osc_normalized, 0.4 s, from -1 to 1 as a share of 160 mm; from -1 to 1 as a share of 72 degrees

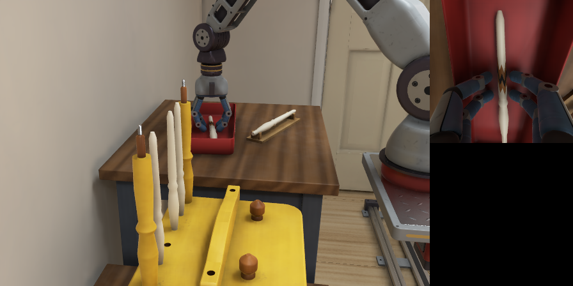R 809 -280 778, 0 0 -100, -98 -19 0, 27, tips 18 -22 146, 18 21 146, -18 21 146, -18 -22 146. Base. Camera 619 913 1191, 14 -92 -36, -99 -15 0

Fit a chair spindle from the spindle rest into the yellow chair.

[0.000, 0.000, 0.073, 0.000, 0.000, 0.000, 0.55, 0.000, 0.000, 0.000, 0.000, 0.000, 0.000, 0.000, 0.006, 0.002, 0.000, 0.000, 0.000, 0.000, 0.000, 0.000]
